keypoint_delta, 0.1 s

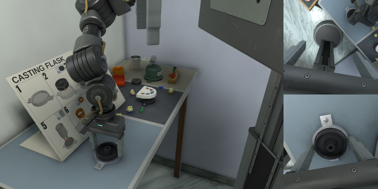R -110 489 546, 0 100 0, -93 0 36, 81. L 8 96 430, 0 100 0, -16 0 99, 110. Base. Camera 519, 0 48 88, 100 1 0

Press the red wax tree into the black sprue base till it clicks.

R500494500 L500500500 B500500500
